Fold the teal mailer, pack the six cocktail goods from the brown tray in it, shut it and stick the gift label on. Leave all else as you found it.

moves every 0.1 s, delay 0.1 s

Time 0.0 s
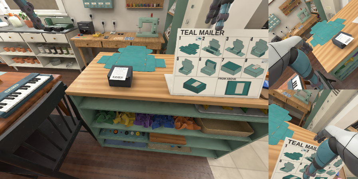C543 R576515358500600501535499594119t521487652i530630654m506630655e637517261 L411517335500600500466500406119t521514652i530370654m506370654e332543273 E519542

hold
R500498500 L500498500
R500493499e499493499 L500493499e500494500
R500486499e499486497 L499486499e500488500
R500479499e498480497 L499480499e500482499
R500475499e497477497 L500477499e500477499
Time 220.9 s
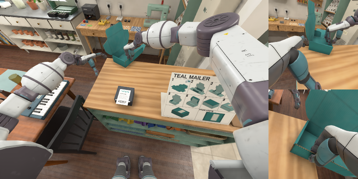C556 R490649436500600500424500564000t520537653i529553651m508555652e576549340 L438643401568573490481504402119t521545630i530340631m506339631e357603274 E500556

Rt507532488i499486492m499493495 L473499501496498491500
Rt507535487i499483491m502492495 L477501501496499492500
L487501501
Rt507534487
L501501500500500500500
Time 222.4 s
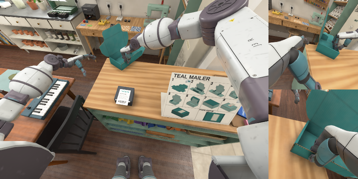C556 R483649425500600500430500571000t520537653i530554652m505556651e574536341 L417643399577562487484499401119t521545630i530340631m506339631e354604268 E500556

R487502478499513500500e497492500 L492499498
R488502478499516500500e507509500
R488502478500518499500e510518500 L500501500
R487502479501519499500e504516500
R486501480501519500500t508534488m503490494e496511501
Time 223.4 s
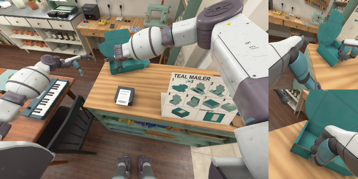C556 R470648404499600500484500599000t520538653i530554652m505556651e572542341 L413643398577562487484499401119t521545630i530340631m506339631e354603267 E500556

R494502488500518499500
R495501490500517499500
R496501491500516499500m502489493e483503502
R498501494500513499500
R499501496500509499500
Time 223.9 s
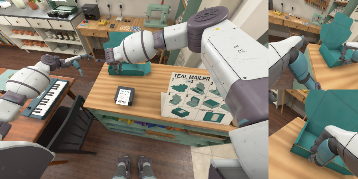C556 R467648398499600500515500599000t520537653i530553652m506556651e565546342 L413643398577562487484499401119t521545630i530340631m506339631e354603267 E500556

hold
hold
hold
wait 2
L500499499
L500498497
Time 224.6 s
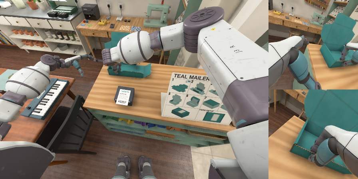C556 R466648397500600500522500597000t521537653i530553652m507556652e562546342 L413643398577562487484499401119t521545630i530340631m506339631e354603267 E500556

L500498497
hold
hold
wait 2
R500501500500501500500 L500500501 B500498501
B500497503
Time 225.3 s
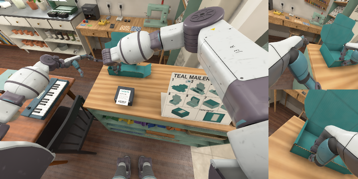C556 R467648397500600500522500597000t521537653i530553652m507556652e562546342 L413642397577562487484499401119t521545630i530340631m506339631e353603266 E500556

R500501500500501500500 L500500502500501500500 B501495504
R499501500500501500500 L500500502 B501493505
R498501501500501500500 L499500503500501500500 B501492506
R499501501500502500500t508530489i499484491 L499501504500502500500 B501490507
Rt508533487i498482490m501488492 L499500504 B502489508
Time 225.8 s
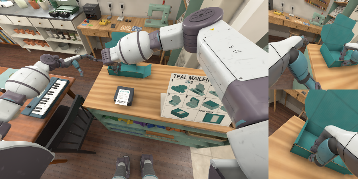C556 R466648397500600500524500597000t521537653i530553652m507556651e562546342 L413642398577562486483499402119t521545630i530340631m506339631e354603268 E500556

R498501501500502500500t508530490i499485492m500489493 L499500504500502500500 B502488509
R499501501500502500500t508532489i499484492 L499500505 B502487509
R498501501500502500500t508533488i499482490m501488492 L499501505499502500500 B502486510
R499501501500502500500 L499500505500502500500 B502485511
R498501501500503500500 L498499506500502500500 B502484512
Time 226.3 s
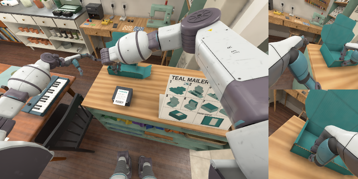C556 R466648397500600500527500596000t521537653i529553652m507556651e560547342 L412642400577562483479499402119t521545630i530340631m506339631e356603272 E500556

R498501501 L498500506500502500500 B502483512
R498501501500502500500 L499500506500503501500 B503483512
R499501501500503500500t508530490i499485492m501489493 L499500506500503501500 B503484512
R499501501500503500500t507527491i499487493m501490494 L499500506500502500500 B502484512
R498501501501503500500t507523493i499489494m501491494 L498501505500502500500 B502483512
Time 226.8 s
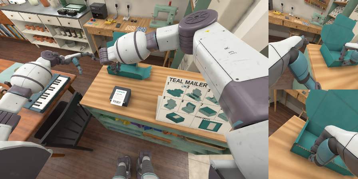C556 R464648398499600500532501595000t521537653i529554652m507555651e558548342 L411642403576562480475499403119t521545630i530340631m506339631e359603277 E500556

R498501501t507527491i499486493m501490493 L498500504500502500500 B502483512
R498501501500502499500t507530489i498484491m502489492 L500500505500502500500 B502484511
R499501501500502499500t507533488i498481490m502488492 L500501506500502500500 B502485510
R498501501500502500500 L499500506500502500500 B502486510
R499501501500502500500t507530489i499484491m501489493 L498500505500502500500 B502487510
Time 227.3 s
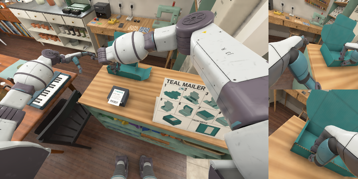C556 R464648398500600500535500594000t522537653i529554652m506555651e556549342 L411642406575562477471499404119t521545630i530340631m506339631e361603281 E500556

R498501500500502500500t508533488i499483491m501488493 L499501503500502500500 B502488509
R498501500500502500500i499482490 L499500503 B502490508
Rt507533488m501488492 L499500503500501500500 B501491507
R499501501500501499500t507530490i499484492m501489493 L499501503 B501492506
R498501501t507533488i499482490m501489492e495498500 L499501502500501500500 B501493504
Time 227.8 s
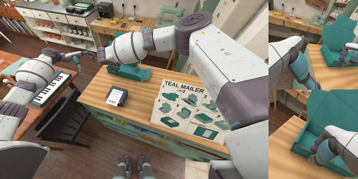C556 R463648399499600500538501592000t522537653i529554652m507555651e555549342 L410642408574562475468499405119t521545630i530340631m506339631e364603285 E500556

R499501501501501500500m501488492e496498500 L499500502 B501495503
L500499502500501501500 B500497502
Rt507532489i499483491m501489493 L500500501
Rt507533488i499482490m501489492
hold
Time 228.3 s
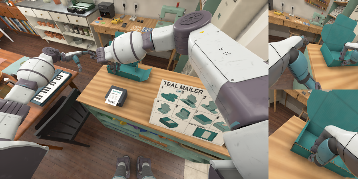C556 R463649399500600500539500592000t522537653i529554652m507555651e554549342 L410642408574562474467499406119t521545630i530340631m506339631e365602287 E500556

hold
L516504512500501498500
R500500500 L532508524499501496500
Rt506530489i499483491m501489493 L542511530498501496500
Rt505523493i499488494m501491495 L540510530499501496500
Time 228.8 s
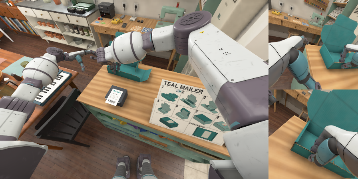C556 R463649399500600500539500592000t522537653i529554652m507555651e554549343 L417644413575560473466500406119t521545630i530340631m506339631e371604293 E500556

L539511525499502496500
L538512518499501497500
Rt505525493i498486493m501491494 L536511510500500498500
Rt505525492 L535512502500500499500e511509501
Rt505528490i498484491m501490493 L534512494500500499500
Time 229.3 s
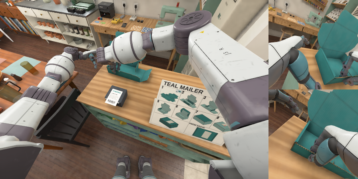C556 R463648399500600500539500592000t522537653i530554652m506555651e554548342 L438649423578554469464500407119t521545630i530340631m506339631e387606305 E500556

Rt504524493i498487494m500492495 L532513490
L528511489
L524508491
L522507492
L520507493t500498501i500503502m500502502
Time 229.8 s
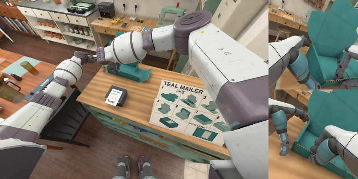C556 R463648399500600500539500592000t522536654i530553652m507554651e554549342 L454654419579554469464500407119t521545630i530340631m506339631e389613301 E500556

L509503497t500499500i500506506m500506505
Rt505527491i498485492m500491494 L499498501i500509508m500509508
Rt505530490i498483491 L497496502i500511510m500510510
R499501500t505529490 Li500499499m500511510
Rt504524493i499487493m500493495 Lm500511509
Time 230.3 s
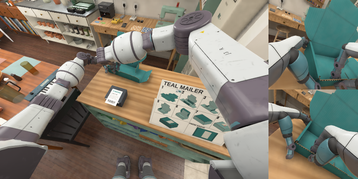C556 R463648399500600501539500592000t522537654i530554652m507554650e554548342 L457655418579553469464500407119t520545630i530346637m506348639e390615299 E500556

Rt504527491i499485492m500492495 Lt501496503i500507503m500500498
Rt504530489i499483491m500491494 Lt501487510i500516509m500504498
Rt505534488i499481490 L500501500499500500500t501478514i500522511m500508499
Lt501477514i499521509m500510502
Rt505533488 Lt502477512i498523509m500510504
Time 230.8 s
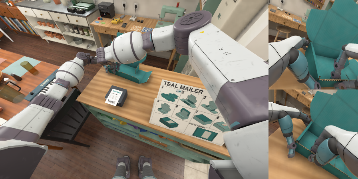C556 R463648399500600500539500592000t522537653i529554652m507553650e554549342 L457655418579553470464500407119t520539635i531350640m506354642e390615300 E500556

Ri499481489 L500500500500500500500i498524510
Li498525510m501505503
Li498526510
L502501500
Lt502483507i498530511m501509504
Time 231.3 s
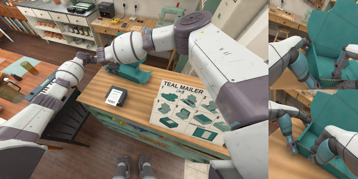C556 R463648399500600500539500592000t522537654i529554652m507553650e554549342 L457654418579553470464500407119t521525644i530353642m505362646e390614300 E500556

Lt502483507m501509504
Lt502482507i498529510m501508504
Lt503481506i498529509m501508503
Lt503487505i499518506m500504501
Lt497497501i500503501m500500499
